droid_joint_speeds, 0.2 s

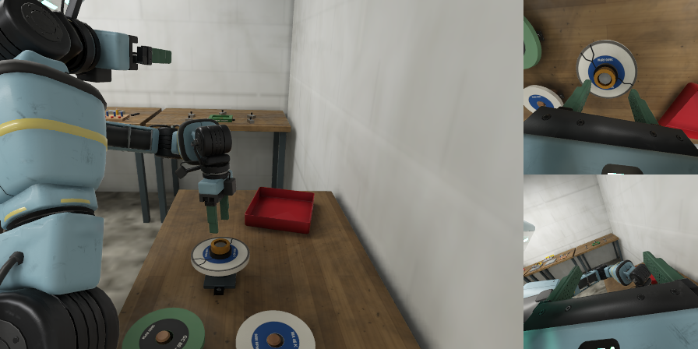R joints 89 21 -31 129 -106 64 35, 318 27 554, 27 96 -7, 96 -27 -8, 110. L joints 80 36 -64 107 -104 102 -132, 449 153 155, 5 -8 -99, 30 95 -6, 67. Torso joints 505. Camera 499 -568 572, 7 93 -37, 100 -6 3

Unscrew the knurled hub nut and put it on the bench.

[-0.02, 0.00, 0.00, 0.00, 0.00, -0.01, -0.01, 0.00, 0.32, -0.24, -0.54, -0.32, 0.15, -0.04, -0.60, 0.42, 0.002]
